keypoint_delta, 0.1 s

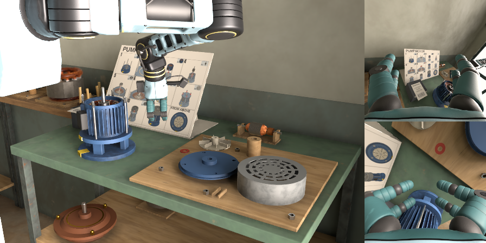R -74 359 1107, 4 97 25, 3 25 -97, 37, tips 19 -27 111, 19 26 111, -19 26 111, -19 -27 111. L -515 68 1336, 93 7 35, 36 -31 -88, 112, tips 19 66 131, 19 -66 131, -19 -66 131, -19 66 131. Base. Camera 472, 0 32 95, 100 1 0

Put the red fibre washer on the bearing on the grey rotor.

R536535512503514470489498458t500499500i500500500m500500500r500500500 L500500500500500500500500500 B500500500
